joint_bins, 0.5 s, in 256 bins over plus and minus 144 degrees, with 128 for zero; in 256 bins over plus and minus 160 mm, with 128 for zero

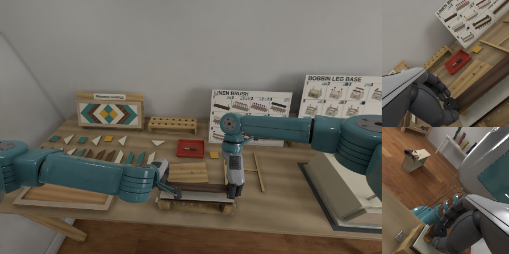R joints 86 21 -105 80 117 -91 -124, 387 -120 923, 0 1 -100, -100 1 0, 31, tips 15 24 124, 22 70 125, 4 70 125. L joints 72 38 -99 130 24 -89 98, 392 114 923, 0 -1 -100, -100 -3 0, 31, tips 15 -24 124, 21 -70 126, 4 -70 126. Torso joints 362. Base. Camera 134 5 1424, 74 4 -67, 5 -100 0

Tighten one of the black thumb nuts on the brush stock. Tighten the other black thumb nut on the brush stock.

129 123 126 128 123 123 115 80 128 128 128 128 128 128 128 128 128 124 121 133 124 130 113 142 82 128 128 128 128 128 128 128 128 128 128 128 128 128
